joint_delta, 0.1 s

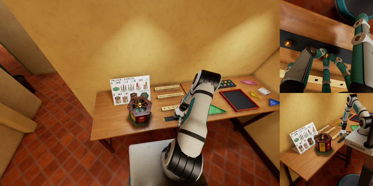R joints 34 62 101 0 18 -91, 465 -274 846, 0 0 -100, 56 83 0, 10, tips 0 -12 146, 99 -32 140, 8 11 146, -8 11 146, -97 -31 141. Torso joints 873. Base. Camera 20 174 1816, 64 -8 -76, -13 -99 0

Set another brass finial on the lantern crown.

R495464528500509506490t500522485i500500499m488483486r513484487l505501503 B500500500
